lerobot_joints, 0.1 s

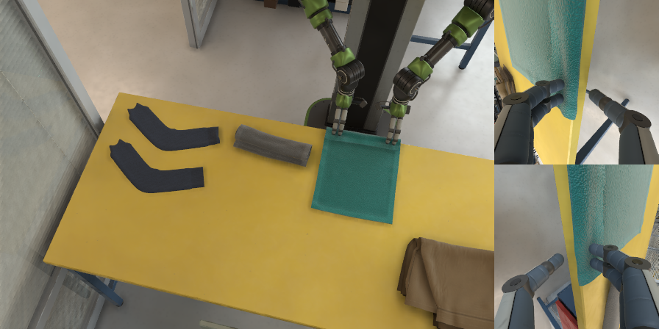R joints -46 -20 82 -4 -59 48, 318 -87 803, 70 -1 -71, 71 0 70, 35, tips 0 -27 146, 12 25 147, -12 26 147. L joints -40 -23 84 -3 -59 41, 317 111 805, 69 0 -72, -72 0 -69, 34, tips 0 26 146, 12 -25 147, -12 -25 147. Torso joints 828. Base. Camera 1324 -147 2328, -45 -14 -88, -23 97 -3
{"right_j1.pos": -45.8, "right_j2.pos": -20.4, "right_j3.pos": 82.4, "right_j4.pos": -3.9, "right_j5.pos": -59.2, "right_j6.pos": 48.2, "right_grip.pos": 28, "right_thumb_x.pos": 0.0, "right_thumb_y.pos": -26.6, "right_thumb_z.pos": 145.8, "right_index_x.pos": 11.5, "right_index_y.pos": 25.3, "right_index_z.pos": 146.8, "right_middle_x.pos": -11.5, "right_middle_y.pos": 25.8, "right_middle_z.pos": 147.3, "left_j1.pos": -39.6, "left_j2.pos": -22.8, "left_j3.pos": 84.4, "left_j4.pos": -3.2, "left_j5.pos": -58.7, "left_j6.pos": 41.1, "left_grip.pos": 27, "left_thumb_x.pos": 0.0, "left_thumb_y.pos": 26.0, "left_thumb_z.pos": 145.6, "left_index_x.pos": 11.5, "left_index_y.pos": -25.1, "left_index_z.pos": 146.9, "left_middle_x.pos": -11.5, "left_middle_y.pos": -25.3, "left_middle_z.pos": 147.0, "t1.pos": 828.3, "forward.pos": 0.0, "left.pos": 0.0, "turn_left.pos": 0.0}

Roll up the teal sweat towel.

{"right_j1.pos": -53.6, "right_j2.pos": -21.4, "right_j3.pos": 78.9, "right_j4.pos": -12.8, "right_j5.pos": -50.6, "right_j6.pos": 61.7, "right_grip.pos": 27, "right_thumb_x.pos": 0.0, "right_thumb_y.pos": -26.9, "right_thumb_z.pos": 145.2, "right_index_x.pos": 11.5, "right_index_y.pos": 24.5, "right_index_z.pos": 146.6, "right_middle_x.pos": -11.5, "right_middle_y.pos": 24.8, "right_middle_z.pos": 146.3, "left_j1.pos": -47.9, "left_j2.pos": -23.9, "left_j3.pos": 80.8, "left_j4.pos": -12.2, "left_j5.pos": -49.2, "left_j6.pos": 55.2, "left_grip.pos": 27, "left_thumb_x.pos": 0.0, "left_thumb_y.pos": 26.3, "left_thumb_z.pos": 145.0, "left_index_x.pos": 11.5, "left_index_y.pos": -24.6, "left_index_z.pos": 146.9, "left_middle_x.pos": -11.5, "left_middle_y.pos": -25.2, "left_middle_z.pos": 147.1, "t1.pos": 828.3, "forward.pos": 0.1, "left.pos": -0.2, "turn_left.pos": 0.0}
